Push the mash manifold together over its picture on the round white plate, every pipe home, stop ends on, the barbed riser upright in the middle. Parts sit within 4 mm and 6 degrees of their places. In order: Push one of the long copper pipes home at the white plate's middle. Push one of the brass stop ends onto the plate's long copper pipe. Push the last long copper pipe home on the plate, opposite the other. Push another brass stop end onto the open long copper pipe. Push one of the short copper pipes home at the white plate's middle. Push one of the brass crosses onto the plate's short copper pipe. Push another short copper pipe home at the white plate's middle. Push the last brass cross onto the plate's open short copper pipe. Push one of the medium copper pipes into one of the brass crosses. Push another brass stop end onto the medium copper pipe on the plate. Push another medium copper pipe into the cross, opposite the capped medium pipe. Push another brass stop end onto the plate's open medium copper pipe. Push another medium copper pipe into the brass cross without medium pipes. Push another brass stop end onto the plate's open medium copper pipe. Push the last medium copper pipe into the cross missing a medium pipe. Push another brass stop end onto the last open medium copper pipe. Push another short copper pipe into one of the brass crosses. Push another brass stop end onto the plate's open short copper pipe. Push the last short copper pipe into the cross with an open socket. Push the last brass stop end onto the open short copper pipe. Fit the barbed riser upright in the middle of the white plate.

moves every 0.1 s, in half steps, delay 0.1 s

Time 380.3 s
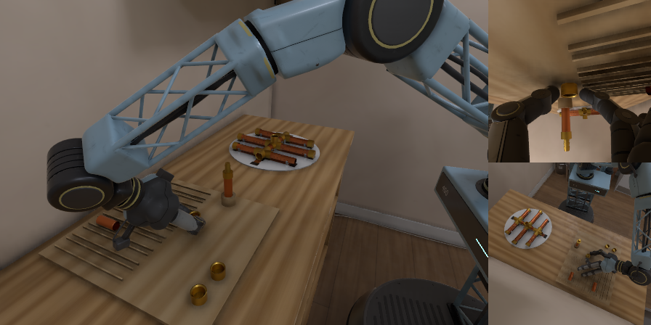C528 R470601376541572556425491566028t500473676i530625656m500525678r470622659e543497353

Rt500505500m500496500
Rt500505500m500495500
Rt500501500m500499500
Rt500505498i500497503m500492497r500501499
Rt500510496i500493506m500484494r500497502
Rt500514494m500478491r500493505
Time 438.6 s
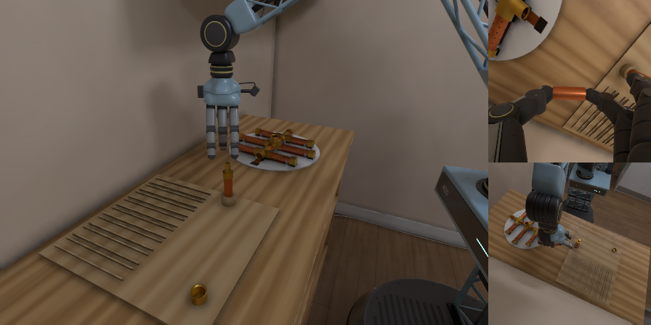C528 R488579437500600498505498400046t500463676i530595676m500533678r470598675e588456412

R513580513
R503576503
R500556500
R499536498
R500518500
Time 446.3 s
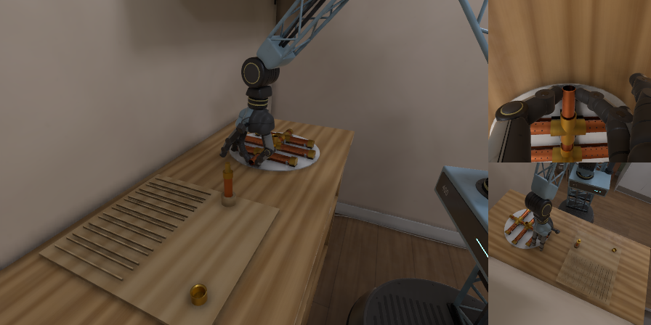C528 R509601452495600504416493553016t500478675i530598675m500517678r470595676e582456396

R509500518
R508500514
R506500508
hold
hold
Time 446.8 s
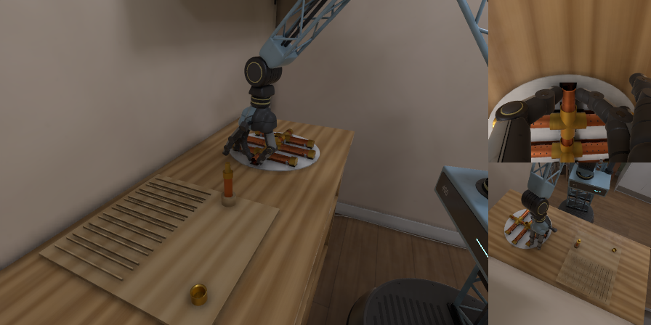C528 R511601455495600504416493553016t500478675i530598675m500517678r470595676e583456398

hold
Rt500505499i500499500m500493498
Rt500499500i500501500m500499500
Ri500501500m500501500
hold
Rt500499500i500499500m500501500
hold
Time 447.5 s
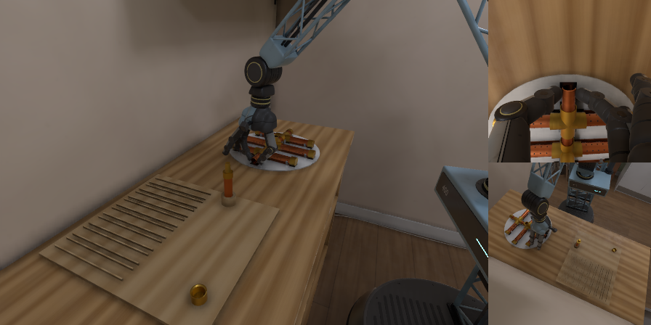C528 R511601455495600504416493553020t500476676i530599675m500519678r470595676e583455398

Rt500495500i500501499m500505500r500502499
Rt500498500i500509495m500503500r500510495
R500492500t500496500i500513493m500505500r500514492
R500482500t500494500i500516490m500507500r500517490
R500458500t500495500i500513491r500516489
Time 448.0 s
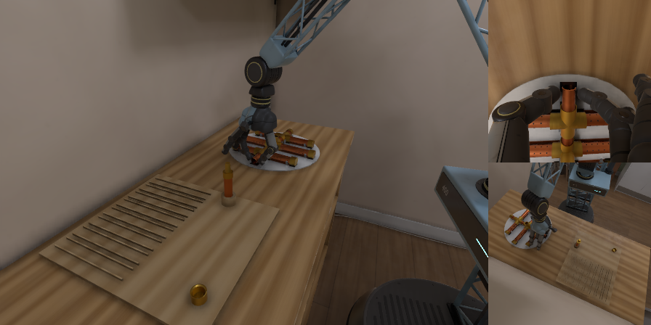C528 R511601455495600504416494553026t500473676i530606671m500523678r470603672e583455398

R500434500r500514490
R500416500i500506495r500510492
R499410498i500505496r500507494
R496412485498498501500i500505496
R492418468494496502500i500505496
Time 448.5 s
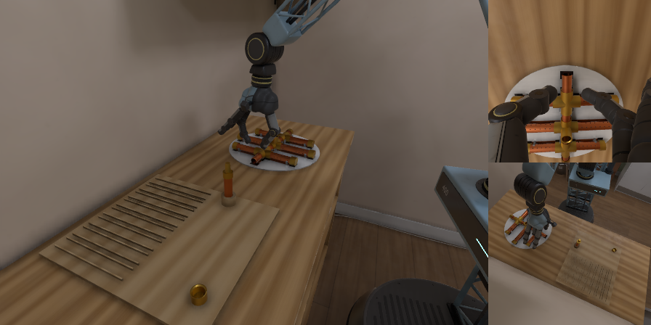C528 R511582455494600504416493553037t500468676i530618663m500529678r470623658e593448393

R487440439489494506500i500505496r500501499
R481464413486492508500i500504496
R477484392482490509500
R477492385480488511500i500503497
R477498385478488510500i500505496
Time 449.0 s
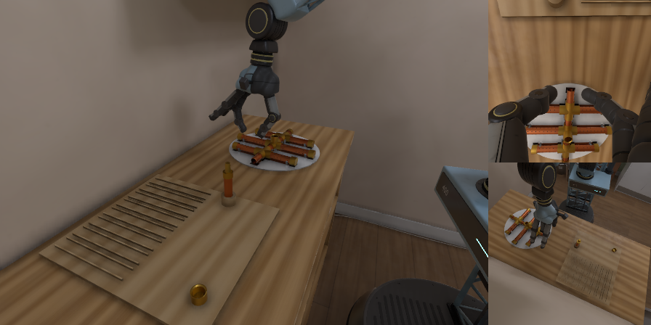C528 R506570434488599493413493548037t500468676i530621660m500529678r470624657e602443389

R475498384478488510500i500503497
R474500385478488510500i500503497
R475500384478488510500i500501499
R475498384478488510500e498500488
R474498382476488512500
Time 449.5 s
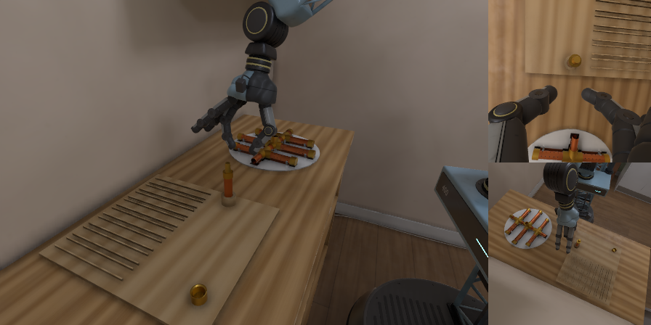C528 R500570407482595475409493541037t500468676i530625657m500529678r470624657e604442387

R474500382476488509500
R477500385476488509500
R474500385476488509500
R473500383476488509500
R473500383476488509500
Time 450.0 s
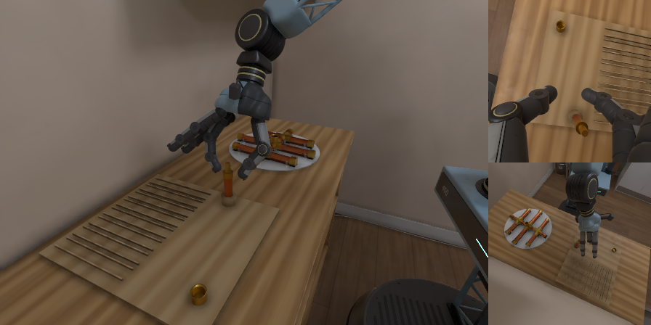C528 R494569376478587455406492532037t500468676i530625657m500529678r470624657e602443385

R474500385475488507500
R474502385475488507500
R474510385477488506500
R476528394477490506500
R479548407481492505500e437536505
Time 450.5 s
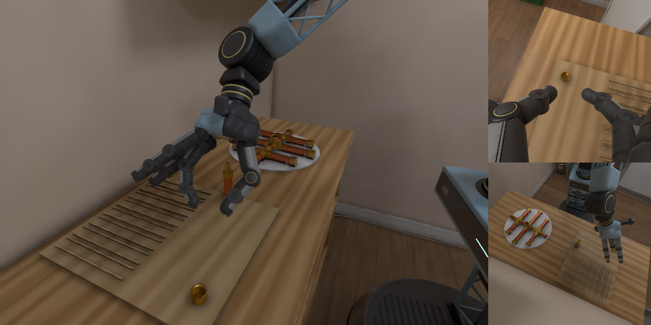C528 R487570342480574435403492522037t500468676i530625657m500529678r470624657e590448385

R484566439485494504500e437540507
R491576463
R497578490496500501500
R499572498
R502554499
